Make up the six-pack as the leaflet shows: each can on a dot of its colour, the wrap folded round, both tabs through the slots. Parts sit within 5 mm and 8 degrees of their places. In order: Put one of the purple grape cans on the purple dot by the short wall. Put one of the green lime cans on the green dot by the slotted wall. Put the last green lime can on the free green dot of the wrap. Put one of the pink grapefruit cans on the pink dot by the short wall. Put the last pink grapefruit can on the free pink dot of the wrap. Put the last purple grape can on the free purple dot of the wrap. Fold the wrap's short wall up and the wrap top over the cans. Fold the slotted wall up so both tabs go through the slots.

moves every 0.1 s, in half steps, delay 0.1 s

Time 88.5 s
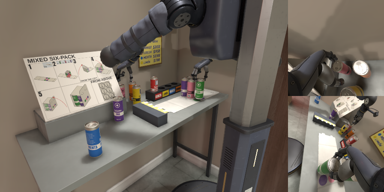C519 R593581536501600500401500486045t514515624i524576625m506575625r490543556l478542551e679548499 L464576530501600500598499482068t515495624i524412625m506411625r490460566l478461560e465529448

L469504499500466500500
L483504498500482502500
R500498498 L491502498
hold
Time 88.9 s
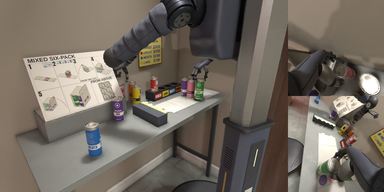C519 R593581536500600499401500486045t515515624i523576625m506575625r490543556l478542551e679548499 L460577530500600500600500499068t515495624i524412625m506411625r490460566l478461560e467530450

hold
hold
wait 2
R495504503 L501514498t500492500i500509500m500508500
R490512509 L501530498t500488500i500512500m500512500
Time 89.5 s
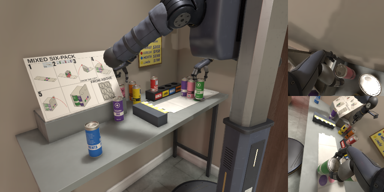C519 R593581536500600499401500486045t515515624i523576625m506575625r490543556l478542551e679549499 L460577530500600500600500499068t515495624i524412625m506412625r490460566l478461560e467530450

R488516511 L500538498t500489500i500512500m500512500
R492516508 L500534500t500490500i500505500m500505500e504506501
R497512505 L502524500t500502500i499500500
R499506502 L502514500t501493499i499504500m500505499r500500499l501500499
